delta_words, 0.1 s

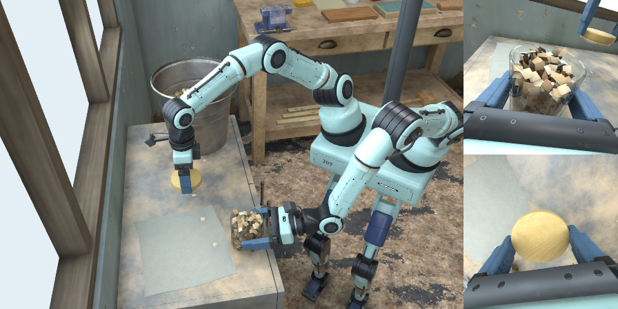R -155 827 884, 0 100 0, -7 0 100, 88. L 14 894 741, -98 21 3, 2 -2 100, 90. Camera 1748, -2 64 77, 100 3 0

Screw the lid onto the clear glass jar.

R right 41 up 23 near 34 ccw 9 close 10 L down 1 tipaway 0 close 10
